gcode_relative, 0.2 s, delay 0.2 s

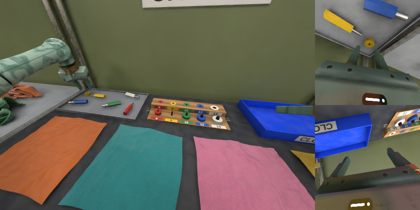R 645 -274 130, 74 34 -58, -37 93 8, 110. L 652 598 53, 30 16 -94, -49 87 0, 42. Base. Head 20 36. Camera 286 30 318, 76 28 -58, 34 -94 0

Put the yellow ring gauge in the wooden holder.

G4 P0
